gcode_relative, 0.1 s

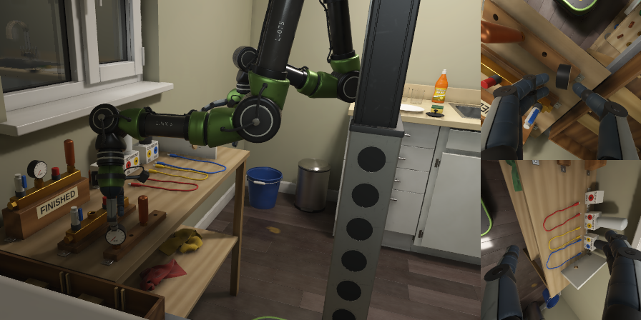R 351 -107 1048, 61 0 -80, 80 0 61, 126, tips 0 -75 146, 12 74 147, -12 74 147. L 451 322 905, 9 -16 -98, -50 85 -18, 35, tips 0 27 145, 12 -26 147, -12 -25 146. Base. Camera -87 1045 1377, 28 -90 -34, -95 -32 5

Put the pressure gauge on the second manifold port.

T2 G91 G1 X-0.1 Y0.3 Z-4.8 A0.0 B0.0 C0.0 S35.7
